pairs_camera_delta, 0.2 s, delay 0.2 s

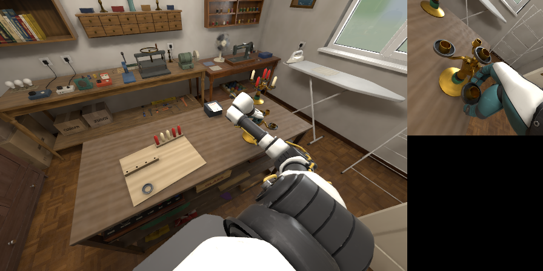R 269 -66 787, 4 66 75, 89 -37 28, 50, tips 15 12 124, 24 77 126, 7 77 125, -10 43 56, -22 42 50. Base. Head -37 46. Camera 696, 0 -69 -72

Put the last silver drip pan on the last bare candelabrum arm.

position x=+0 y=+1 z=+0 grip=+7 thumb thumb_x=+0 thumb_y=-1 thumb_z=+0 index index_x=+0 index_y=+6 index_z=+0 middle middle_x=+0 middle_y=+6 middle_z=+0 ring ring_x=+0 ring_y=-2 ring_z=+6 little little_x=+0 little_y=-2 little_z=+5 | base forward=+0 left=+0 turn_left=+0.0 | head pan=+0.1 tilt=+0.0
